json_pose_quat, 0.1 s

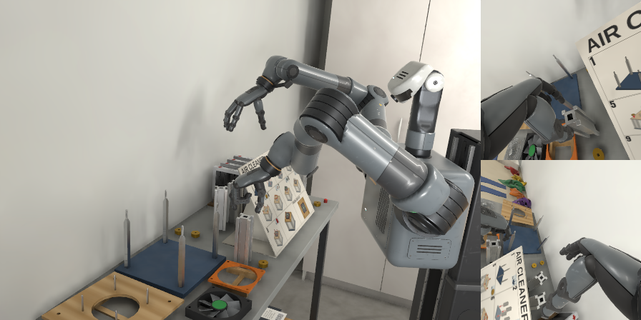R 462 -382 369, 1 0 -100, 94 34 1, 96, tips 17 -13 122, 29 106 123, 6 107 125, -18 107 121. L 457 -145 182, 0 0 -100, -100 8 0, 33, tips 17 -13 123, 27 -80 125, 6 -44 75, -13 -40 67. Base. Camera 515 1078 697, -3 -96 -29, -100 1 6
{"right": {"position": [0.462, -0.382, 0.369], "rotation": [0.003, 0.573, 0.819, 0.001], "gripper": 0.096, "thumb": [0.017, -0.013, 0.122], "index": [0.029, 0.106, 0.123], "middle": [0.006, 0.107, 0.125], "ring": [-0.018, 0.107, 0.121]}, "left": {"position": [0.457, -0.145, 0.182], "rotation": [0.000, 0.680, -0.733, -0.002], "gripper": 0.033, "thumb": [0.017, -0.013, 0.123], "index": [0.027, -0.080, 0.125], "middle": [0.006, -0.044, 0.075], "ring": [-0.013, -0.040, 0.067]}, "base": [0.000, 0.000, 0.000]}

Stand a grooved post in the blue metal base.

{"right": {"index": [0.029, 0.106, 0.124]}, "left": {"position": [0.458, -0.145, 0.170], "thumb": [0.017, -0.012, 0.123], "index": [0.026, -0.080, 0.125], "middle": [0.006, -0.043, 0.075]}}
